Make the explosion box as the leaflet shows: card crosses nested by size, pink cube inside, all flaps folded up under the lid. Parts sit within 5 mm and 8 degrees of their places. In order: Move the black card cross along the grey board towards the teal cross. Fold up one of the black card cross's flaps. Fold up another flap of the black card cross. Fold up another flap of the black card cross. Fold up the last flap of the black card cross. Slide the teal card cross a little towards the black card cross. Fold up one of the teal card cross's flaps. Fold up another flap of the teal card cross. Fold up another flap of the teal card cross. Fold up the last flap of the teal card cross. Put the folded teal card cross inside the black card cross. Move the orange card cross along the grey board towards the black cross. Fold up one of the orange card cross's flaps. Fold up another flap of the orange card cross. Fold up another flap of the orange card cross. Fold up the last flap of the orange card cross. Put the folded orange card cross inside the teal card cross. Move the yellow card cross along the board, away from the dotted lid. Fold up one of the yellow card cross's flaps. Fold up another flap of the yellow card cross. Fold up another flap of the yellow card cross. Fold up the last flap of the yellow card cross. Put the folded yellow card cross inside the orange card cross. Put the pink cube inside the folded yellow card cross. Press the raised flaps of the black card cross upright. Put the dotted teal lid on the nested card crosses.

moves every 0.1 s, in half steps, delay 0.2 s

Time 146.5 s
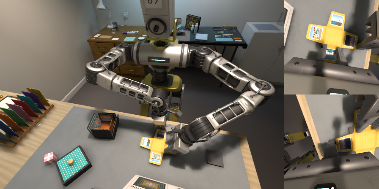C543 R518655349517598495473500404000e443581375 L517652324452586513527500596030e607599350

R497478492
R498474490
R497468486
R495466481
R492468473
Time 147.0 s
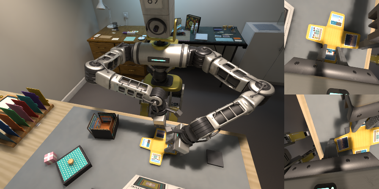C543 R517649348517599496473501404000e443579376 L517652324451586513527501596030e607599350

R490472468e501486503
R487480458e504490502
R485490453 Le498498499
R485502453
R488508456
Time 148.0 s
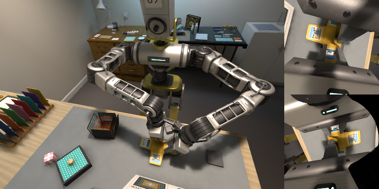C543 R512647329517598496473500404000e446582374 L517652324451586513527501596030e607598350

R498524490
R500514496
hold
hold
hold
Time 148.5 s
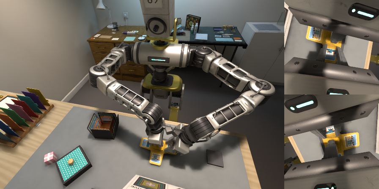C543 R511651327517598495473500404000e447585374 L517652324451586513527501596030e607598350

hold
hold
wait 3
R502488505
R504474510
R506468518
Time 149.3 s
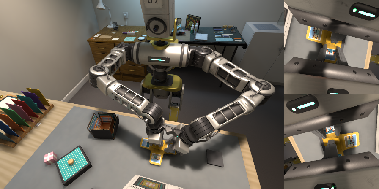C543 R512650327517598495473500404000e447584374 L517652324451586513527501596030e607598350

R506474522
R508478527
R509482530e493482506
R511488535e495478507
R511490537
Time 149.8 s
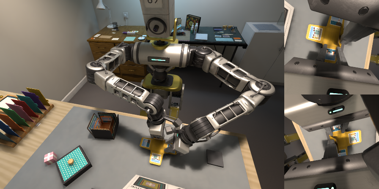C543 R514643335517598495473500404000e444579375 L517652324451586513527501596030e607598350

R508474527497500501500
R503458508493500501500
R493464471490500502500
R482482438492500503500
R477502421492500503500
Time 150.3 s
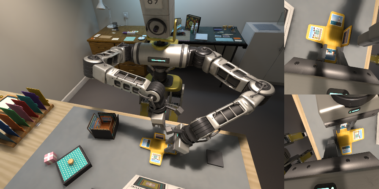C543 R514636335515598490472494404000e443573377 L517652324451586513527501596030e607599350

R477518416490498502500e520520489
R476532418490498502500e522524488
R477540421490500502500e525532487
R476544423490500504500e530536486
R478546423488500504500e531536489
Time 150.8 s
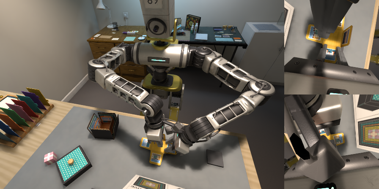C543 R508642313513598482473486405000e449580374 L517652324451586513527501596030e607599350

R482546438488500502500
R487544458488500502500
R494538478490500504500
R499530493490500504500
R503516508
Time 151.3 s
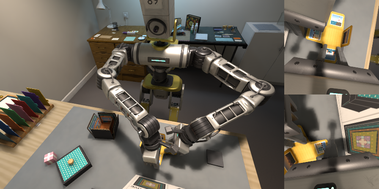C543 R505653302511596474474477406000e455588372 L517652324451586513527500596030e608599350

R504504517
R504494512
R505488509
R505478509503498499500 L500508500501500498500
R506470511505498498500
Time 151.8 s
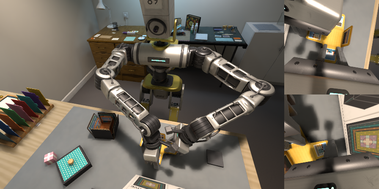C543 R505652304510595470474474407000e452587372 L517652324452586514528500596030e608599350

R507468514512498496500
R510470517518498494500
R510472524523500492500
R511474531525500491500e509490499
R512484538525500493500
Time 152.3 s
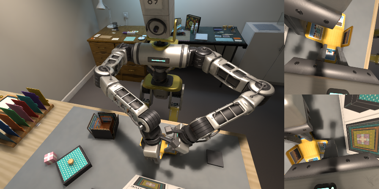C543 R506645307513597481474485405000e453584372 L517652324452587514528500596030e607599350

R515494543519500495500
R514506545512500496500
R510512543
R510516539
R509520534
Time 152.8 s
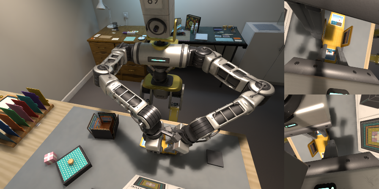C543 R510644320517598496474500404000e450583373 L517652324452587514528500596030e607599350

R508524527
R507528520e496504500
R504526512e497500501
R501522507e501506498
R500514504
